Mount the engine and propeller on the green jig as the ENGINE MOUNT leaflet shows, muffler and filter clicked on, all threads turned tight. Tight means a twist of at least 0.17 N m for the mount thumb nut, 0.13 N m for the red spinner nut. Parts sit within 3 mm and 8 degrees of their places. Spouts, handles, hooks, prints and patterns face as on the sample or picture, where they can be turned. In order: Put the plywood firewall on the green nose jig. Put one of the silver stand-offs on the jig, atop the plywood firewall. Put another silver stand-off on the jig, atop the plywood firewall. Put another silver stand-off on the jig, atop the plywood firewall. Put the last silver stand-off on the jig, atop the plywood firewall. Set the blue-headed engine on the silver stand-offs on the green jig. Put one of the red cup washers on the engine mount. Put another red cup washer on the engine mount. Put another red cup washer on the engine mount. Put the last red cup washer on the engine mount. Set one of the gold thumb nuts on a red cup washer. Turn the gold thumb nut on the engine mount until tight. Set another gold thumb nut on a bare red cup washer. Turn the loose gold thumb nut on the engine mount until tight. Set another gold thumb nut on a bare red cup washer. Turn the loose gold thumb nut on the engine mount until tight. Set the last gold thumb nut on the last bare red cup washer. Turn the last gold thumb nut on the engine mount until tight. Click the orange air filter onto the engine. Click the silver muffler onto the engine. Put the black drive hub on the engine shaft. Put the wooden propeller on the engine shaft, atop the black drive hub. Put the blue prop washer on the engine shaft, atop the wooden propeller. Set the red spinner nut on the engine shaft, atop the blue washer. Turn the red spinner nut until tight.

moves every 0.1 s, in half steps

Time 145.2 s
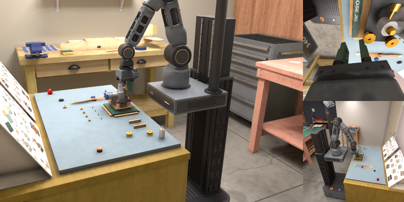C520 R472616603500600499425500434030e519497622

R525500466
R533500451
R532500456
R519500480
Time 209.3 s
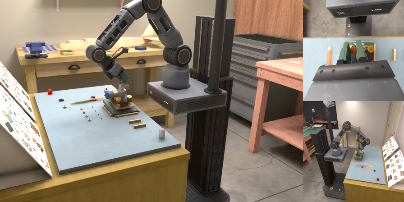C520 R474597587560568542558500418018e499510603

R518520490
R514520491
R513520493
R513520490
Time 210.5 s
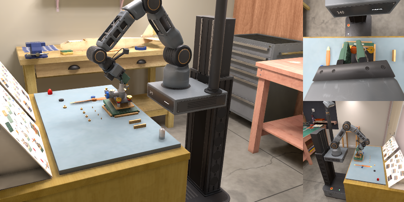C520 R474598587560568542558499419018e499510603

R513496490
hold
hold
hold
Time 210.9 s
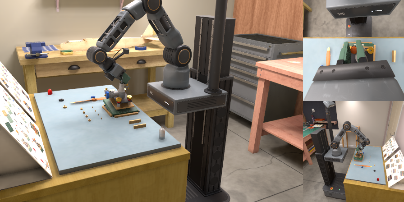C520 R475597587560567544558500419018e499510603

R510486493
R507472496
R497454503
R483448512
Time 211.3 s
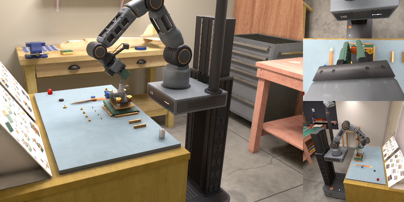C520 R474590588560567544559500419018e501508604

R468486522
R460530533
R471542527
R486532514
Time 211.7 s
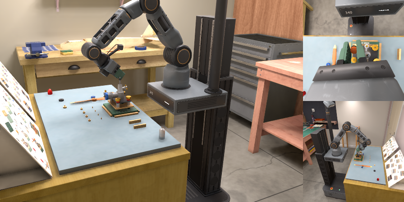C520 R467595593560567544559499420018e497510606

R497516506
hold
hold
hold
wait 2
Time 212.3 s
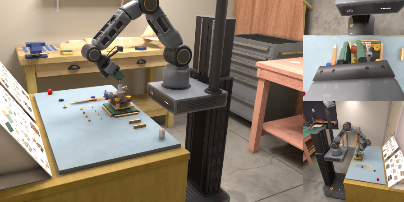C520 R467596593560567544560500420018e496511606

hold
R507500493
R515502484
R526502473
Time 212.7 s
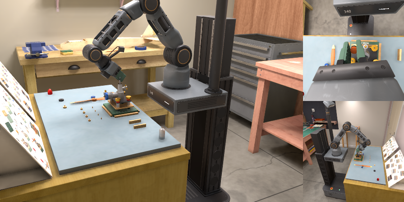C520 R469596591560567544560500420018e497511605

R532504467
R535506467
R535512470
R528518480
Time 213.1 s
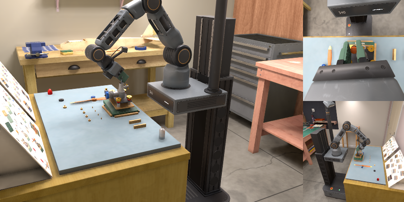C520 R473596587560568543558500419018e499510604

R520520488
R515518490
R513518490
R511518491
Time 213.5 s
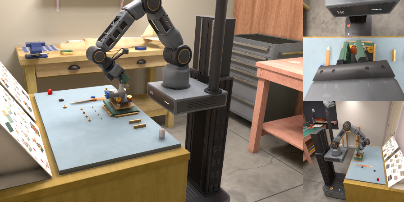C520 R474598587560568542558499419018e498510603

R511520491
R511520488
hold
hold
R512512487
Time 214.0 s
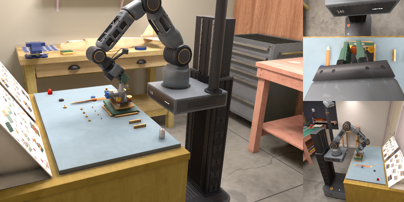C520 R474598587560568542558499419018e498510603

R512506487
R512500487
R511498491
R510498493
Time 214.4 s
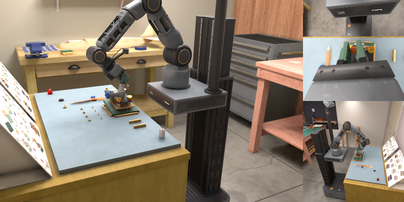C520 R474597587560567543559500419018e499510603

hold
hold
hold
R507486496
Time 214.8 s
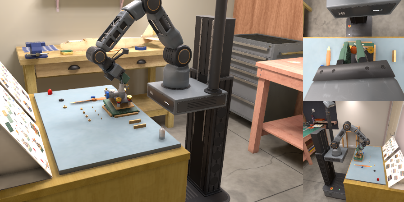C520 R474597587560567544559501419018e499510603

R503472497
R489456509
R472452520
R466484523
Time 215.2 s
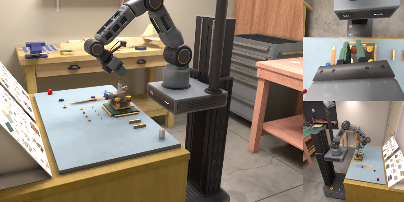C520 R470589590560567544559500420018e500508606

R467524526
R479538519
R493532507
R501518501
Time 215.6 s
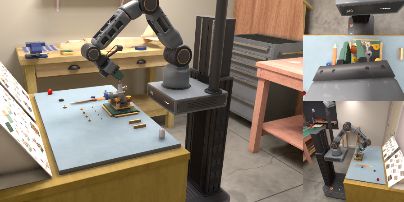C520 R467596593560567544560500420018e496511605

R500506500
hold
hold
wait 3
R508500494
